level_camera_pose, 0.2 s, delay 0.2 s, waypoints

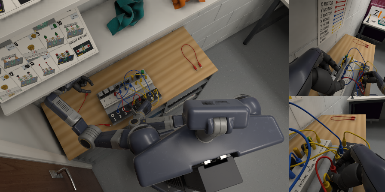R -18 1390 444, -33 73 59, 86 -3 52, 1, tips 19 35 124, 16 57 125, 7 45 62, -10 43 56, -22 42 51. L -273 1135 432, 70 70 -16, -23 0 -97, 12, tips 15 -28 125, 15 -66 125, 7 -43 74, -10 -40 66, -22 -39 59. Base. Camera 1444, 1 95 32, 100 -1 0
R496847361467573559586497552001t500500500i500500500m500500500r500500500l500500500 L432784358570570484477500403012t500500500i500500500m500500500r500500500l500500500 B500500500

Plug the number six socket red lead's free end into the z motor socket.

R496848361467574559585497552013t495491500i499510500m499498508r500498507l500497507 L432784358570570485478501402012t499500500i500499500m499500498l501500500
